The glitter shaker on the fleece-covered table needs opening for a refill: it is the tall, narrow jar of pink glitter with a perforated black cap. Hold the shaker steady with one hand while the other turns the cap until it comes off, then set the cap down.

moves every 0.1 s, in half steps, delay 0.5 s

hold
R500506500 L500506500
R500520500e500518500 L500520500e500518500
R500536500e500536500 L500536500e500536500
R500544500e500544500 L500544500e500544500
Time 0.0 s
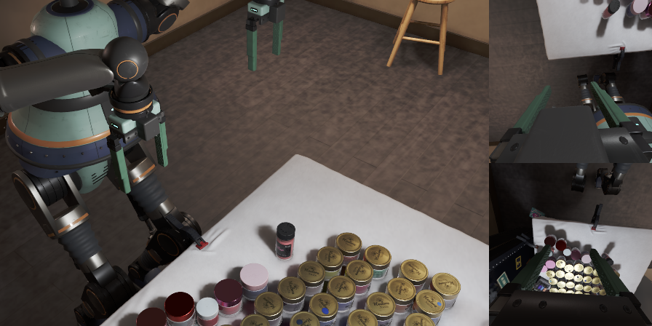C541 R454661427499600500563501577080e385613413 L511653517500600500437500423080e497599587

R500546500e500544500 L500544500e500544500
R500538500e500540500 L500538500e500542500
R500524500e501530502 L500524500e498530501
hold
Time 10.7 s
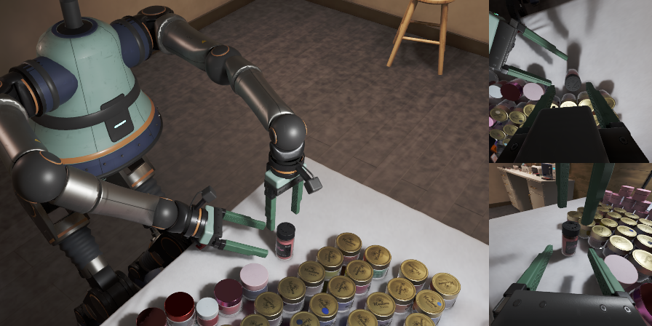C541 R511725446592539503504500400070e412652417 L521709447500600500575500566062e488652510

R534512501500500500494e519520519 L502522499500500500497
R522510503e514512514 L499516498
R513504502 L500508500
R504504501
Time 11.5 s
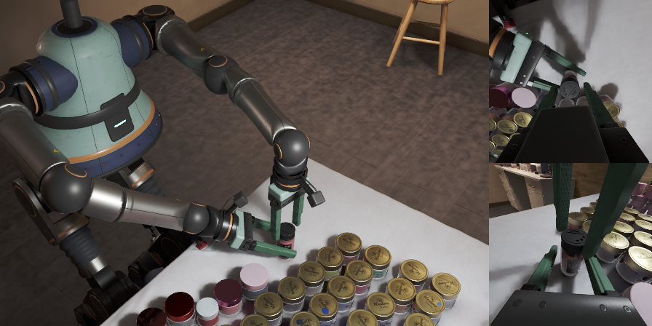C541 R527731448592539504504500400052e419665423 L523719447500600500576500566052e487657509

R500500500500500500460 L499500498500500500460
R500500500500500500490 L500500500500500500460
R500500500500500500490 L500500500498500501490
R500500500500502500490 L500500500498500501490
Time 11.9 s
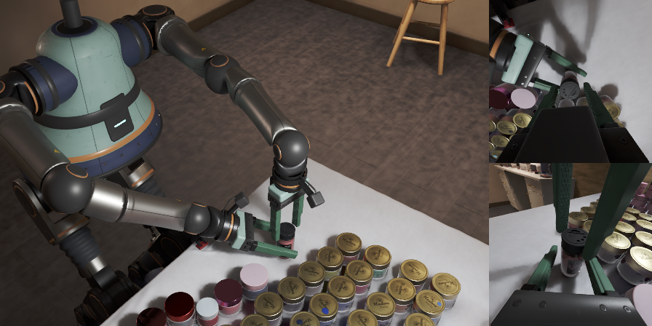C541 R527731448592539504504500400047e419665423 L523719447500600500576500566052e487657509

L500500500500500500490
hold
hold
R500500500500500500500
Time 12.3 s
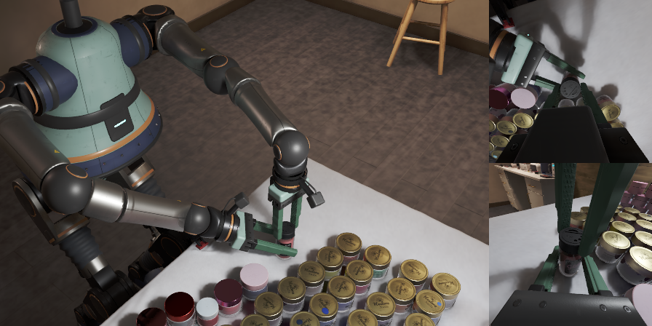C541 R527731448592539504504500400040e419665423 L523719447500600500576500566040e487658509

hold
hold
hold
L499500498500490500500
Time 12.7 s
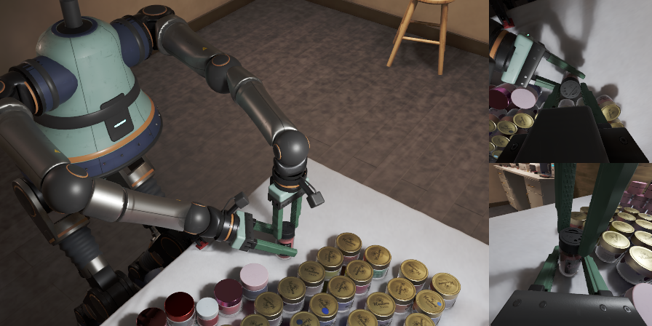C541 R527731448592539503503500400040e419665424 L523719447500600500576500565040e488657509

L499500498500480500500
L499500498500466500500
L500500500499452498500
L500500500497436499500
L500500500498422501500
L502500499500406500500
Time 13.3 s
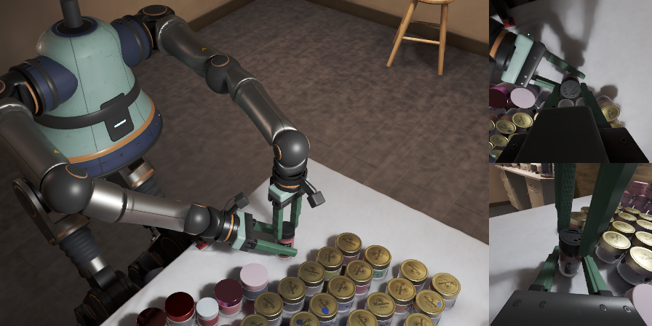C541 R527731448592539505505500400040e419665423 L523719447500600500572500569040e487658509

L499500498499394498500
L500500500499388498500
L500500500497388499500
R500500500 L499500498499390498500
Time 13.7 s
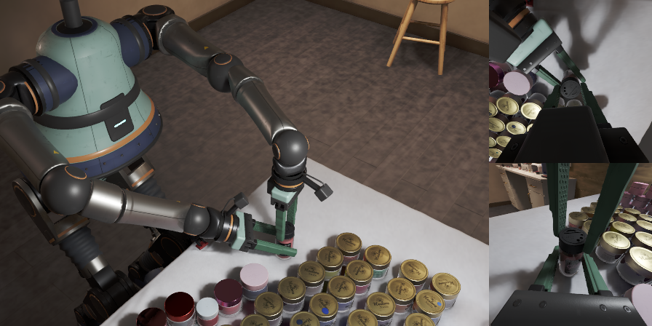C541 R527731448592539504504500400040e419665423 L523719447500600500536500593040e489657510

L501500497499390498500
L499500498499388498500
Re502496499 L500500500499388498500e500492500
L502500499499390498500
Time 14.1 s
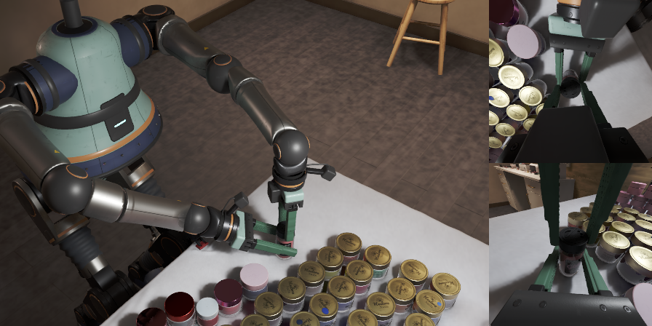C541 R527731448592539503503500400040e419665423 L523719447500600500457500590040e489658510

L502500499499390498500
L500500500499388498500
L500500500501388497500
L500500500501386497500
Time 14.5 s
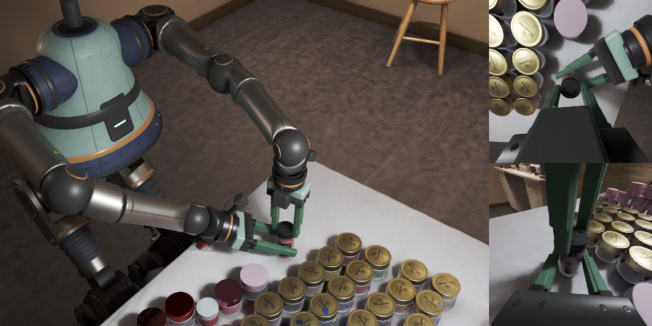C541 R527731448592538503503500400040e419666423 L522719447499600500408500539040e489658510

L500500500499388498500
L501500502500388500500
L501500502500388500500
L500500500502388499500
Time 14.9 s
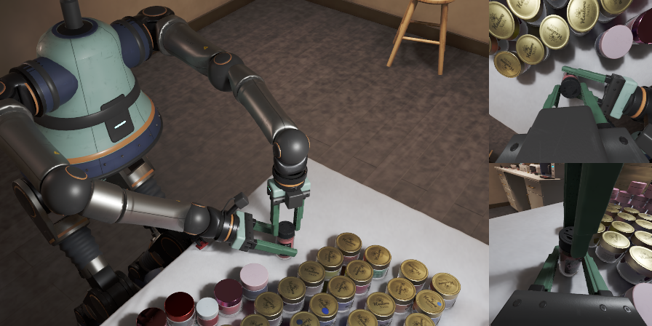C541 R527731448592539503503501400040e419666423 L523719447500600500413499450040e489657510

Re503496501 L500500500502388499500e491496493
L500500500499386498500
L501500502500388500500
L501500502500388500500
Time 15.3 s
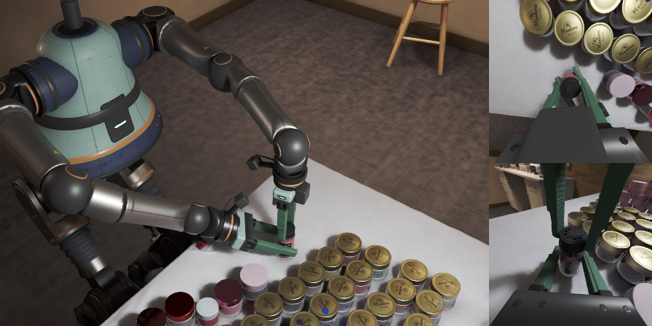C541 R527731448592539503503501400040e419665423 L523719447500600499469499405040e489657510

L498500501500388500500
L498500501500388500500
L500500500500392500500
L500500500500410500500
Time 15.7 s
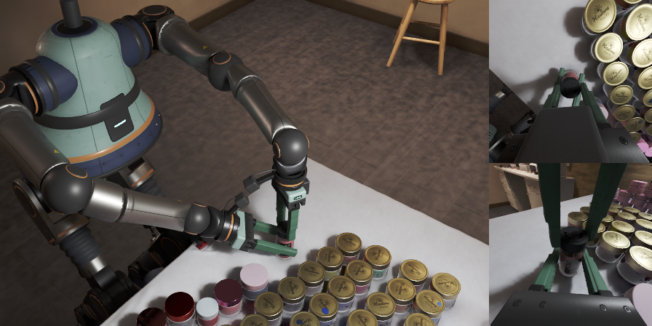C541 R528731448592540503503501400040e419665424 L523719447500600500558500418040e489657510

L500500500500432500510
L498500501500458500500
hold
Re499500498 L501500502500518500500e503492503
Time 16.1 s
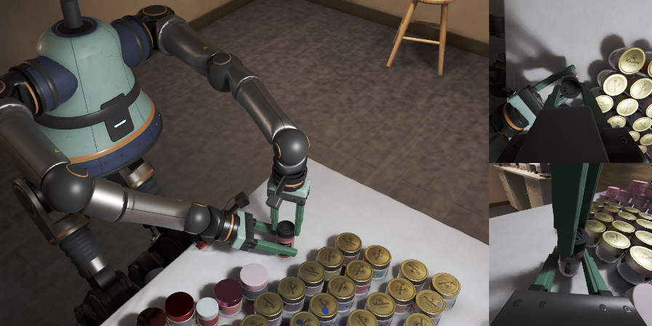C541 R527731448592540503503501400040e419665424 L523719447500600500599500486040e488657509

L500500500500550500500
L500498500501578502500
L500500500501596502500
L500502500501604502500
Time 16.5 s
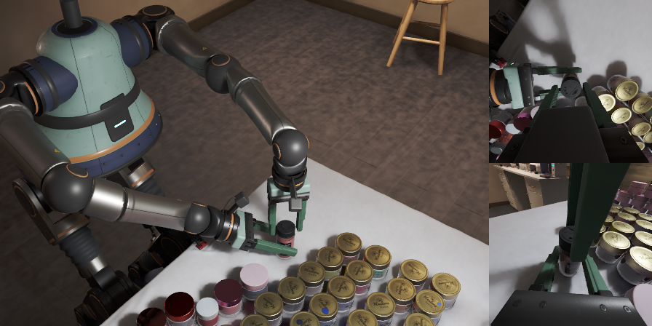C541 R527731448592539503503500400040e419665424 L522719447500600500598500519050e488657509

L503500501500600500500
L498500501500582500500
L500500500500558500460
L500500500500536500460
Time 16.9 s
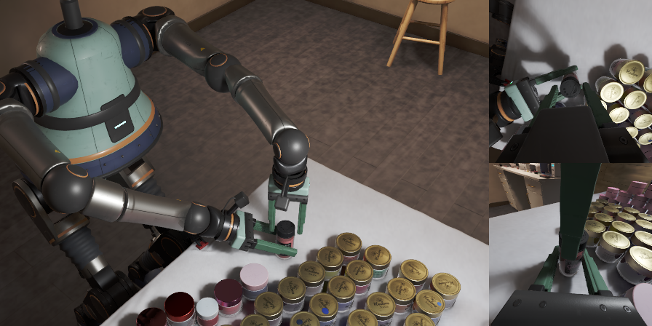C541 R527731448592539503503500400040e419665423 L522718447500600500594500467050e488657509

L500500500500514500460
L501498502500480500460
L500500500500450500500
L500500500500422500500
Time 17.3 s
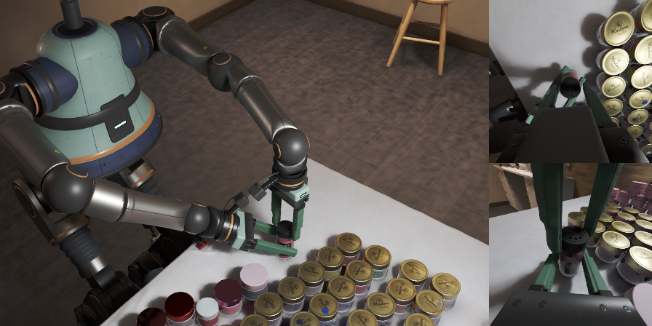C541 R527731448592539503503500400040e419665423 L523718447500600500559500419048e489657510

L500500500500404500500
Re500498500 L500498500500396500500e495494498
L500498500499398498500
L500500500499416498500
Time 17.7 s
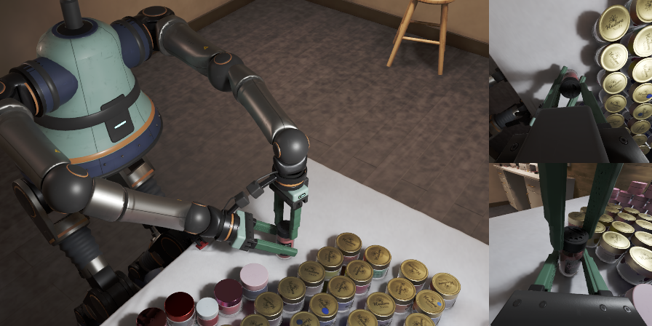C541 R527731448592539503503500400040e419665423 L523718447500600500567500426039e489657510

L500500500500442500500
L500494500500470500500
L500490500
L500492500500498500500
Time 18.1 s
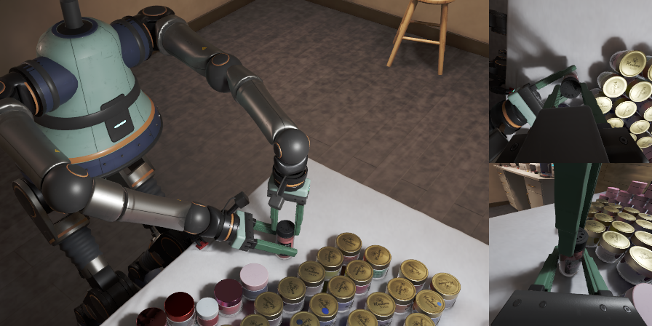C541 R527731448592539503503500400040e419665424 L523718447500600500600500490039e489656510

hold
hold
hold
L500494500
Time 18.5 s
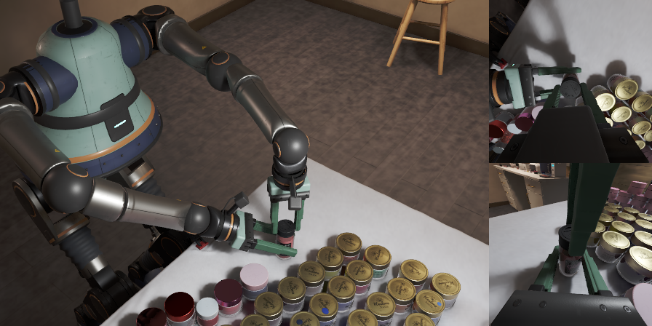C541 R527731448592539503503500400040e419665424 L523717447500600500598500518039e489656510

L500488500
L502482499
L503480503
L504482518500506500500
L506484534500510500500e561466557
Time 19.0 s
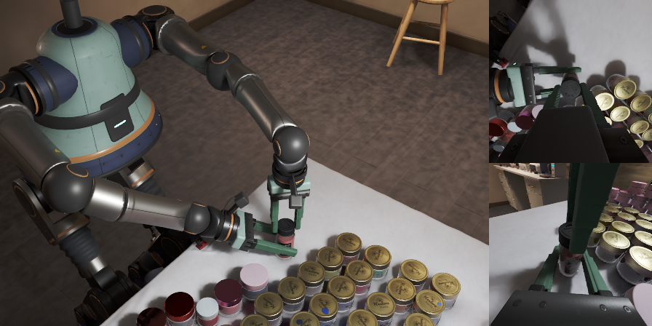C541 R527731448592539503503500400040e419665424 L522717447500600500598500518039e488655510

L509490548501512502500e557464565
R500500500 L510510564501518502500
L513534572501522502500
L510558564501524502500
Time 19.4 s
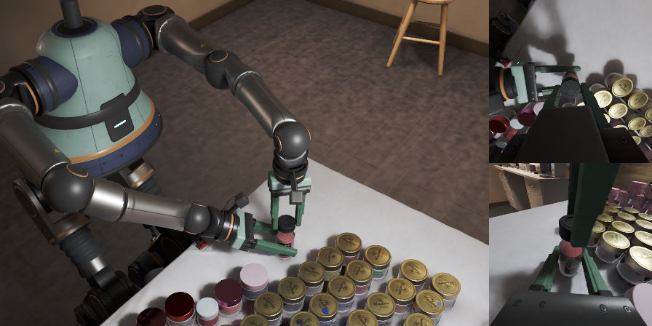C541 R527731448592539503503500400040e419665424 L523713447500600500598500518040e488654510

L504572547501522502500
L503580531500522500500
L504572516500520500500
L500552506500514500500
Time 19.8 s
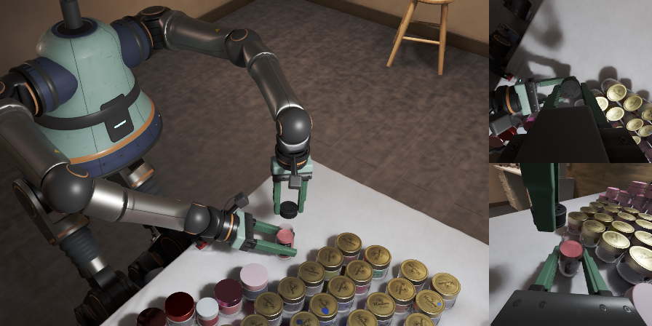C541 R527731448592539503503500400040e419665424 L525713459500600500600500505041e505647529

L501530502500506500500
L500520500
L500516500500502500500e497502499
L500510500
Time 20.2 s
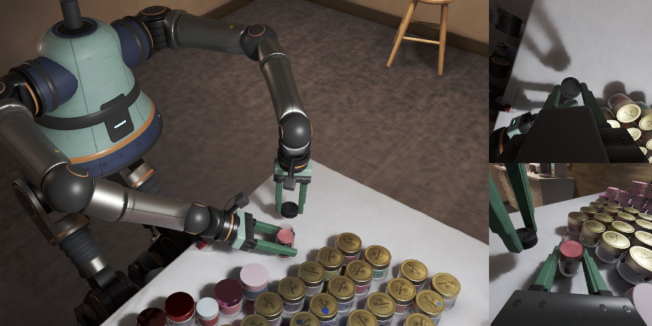C541 R527731448592539503503500400040e419665424 L527729468500600500599500489039e509655535

L499504498
hold
hold
R500500500500500500518 L500502500500500500515
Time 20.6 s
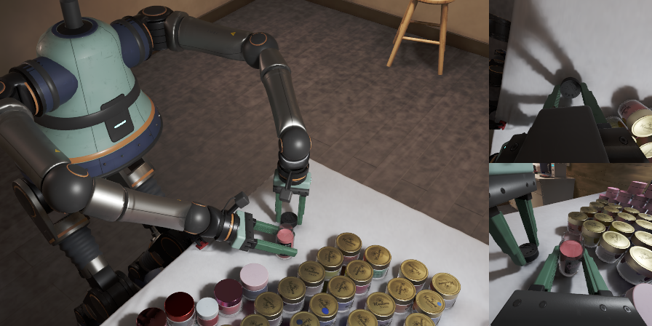C541 R527731448592539503503500400040e419665424 L527735469500600500599500484039e509657535

hold
hold
hold
hold
hold
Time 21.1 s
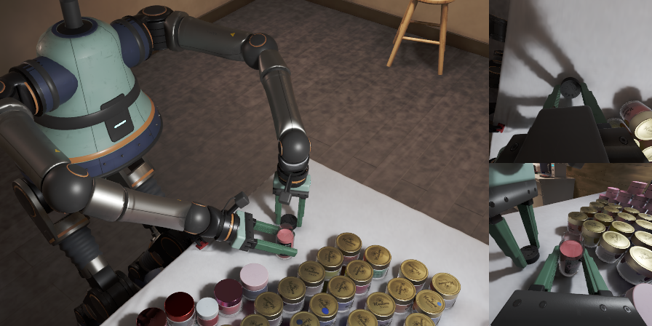C541 R527731448592539503503500400040e419665424 L527736469500600500599500484039e509657535

L500500500
hold
R496498499500500500503 L500494500500500500503
R487494500 L500482500
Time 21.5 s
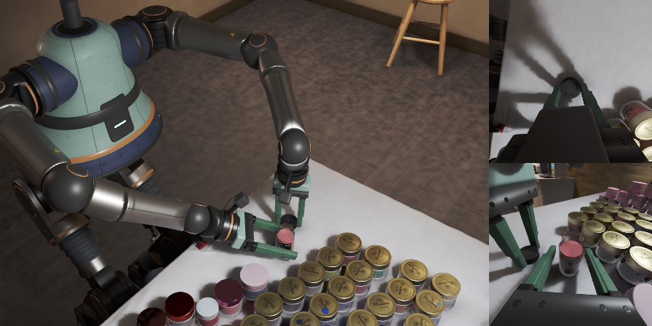C541 R527731448592539503503500400058e419665424 L527736469500600500599500484039e509657535

R474488499500500500503 L500464500500500500503
R459480498 L500440500
R446472498500500500503 L500420500500500500503
R440464498 L502414499
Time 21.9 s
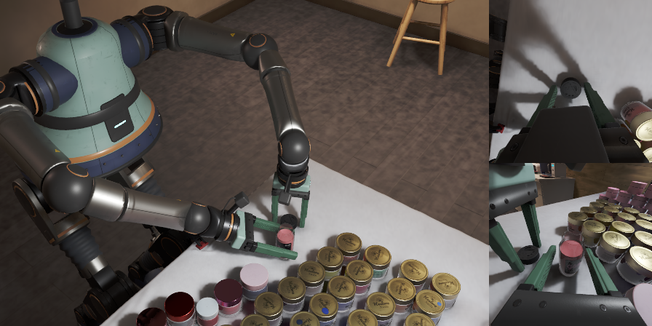C541 R527731448592539503503500400058e419665424 L527737469500600500599500484054e509657535

R440462498500500500503 L502426499500500500503e495458504
R444460499e446476466 L500446500
R455464499500500500503 L498470501
R470474498 L500488500
